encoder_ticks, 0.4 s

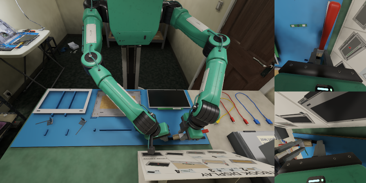R joints 71 1 -89 39 -71 54 -149, 754 98 25, 5 59 -81, -7 -80 -59, 0. L joints 83 21 -102 54 -80 71 -64, 758 176 55, -2 -13 -99, 100 -7 -1, 24. Torso joints 714. Base. Camera 989 -105 640, -68 12 -72, 13 99 5
2861,2059,1041,2491,1237,2658,347,0,2991,2291,887,2658,1142,2860,1323,24,714,0,0,2048

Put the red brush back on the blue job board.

2857,2052,1040,2479,1237,2659,341,1,3027,2321,894,2681,1147,2899,1318,0,714,0,0,2048
